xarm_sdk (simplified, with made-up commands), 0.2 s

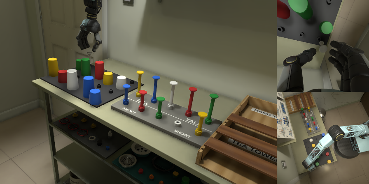R 808 257 135, -4 12 -99, -33 93 12, 43, tips 0 -34 176, 30 32 178, 0 32 178, -30 32 178. Camera -3 -940 540, 65 61 -44, 70 -71 6
arm.set_servo_cartesian([807.9, 256.9, 134.9, 172.9, -0.2, -160.3])
arm.set_gripper_position(238)
arm.move_thumb(0.0, -33.8, 175.8)
arm.move_index(30.3, 31.8, 177.8)
arm.move_middle(0.0, 32.1, 177.9)
arm.move_ring(-30.3, 31.7, 177.8)

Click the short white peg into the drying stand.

arm.set_servo_cartesian([810.6, 263.8, 133.7, 172.7, 0.1, -160.3])
arm.set_gripper_position(236)
arm.move_thumb(0.0, -34.0, 175.8)
arm.move_index(30.3, 31.9, 177.7)
arm.move_middle(0.0, 32.2, 177.9)
arm.move_ring(-30.3, 31.8, 177.7)
